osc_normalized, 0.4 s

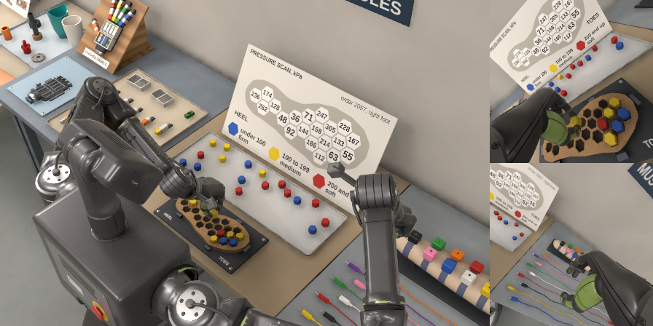R 423 -332 360, -18 3 -98, 98 -2 -18, 38, tips 15 21 124, 24 73 125, 6 73 125, -10 40 66, -21 39 59. L 401 162 67, 0 0 -100, -100 -7 0, 8, tips 15 -29 124, 16 -61 126, 7 -43 69, -10 -41 61, -21 -40 55. Base. Camera -285 -708 1373, 48 51 -71, 70 -71 -4

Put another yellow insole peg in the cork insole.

[0.000, -0.002, 0.000, 0.000, 0.000, 0.000, 0.22, 0.000, 0.000, 0.000, 0.000, 0.000, 0.000, 0.000, 0.000, 0.000, 0.000, 0.000, 0.000, 0.000, 0.000, 0.000, -0.201, -0.130, -0.047, 0.003, 0.005, -0.066, 1.00, 0.000, 0.000, 0.000, 0.000, 0.000, 0.000, 0.000, 0.000, -0.007, 0.000, 0.000, 0.000, 0.000, 0.000, 0.000, 0.000, 0.000, 0.000]
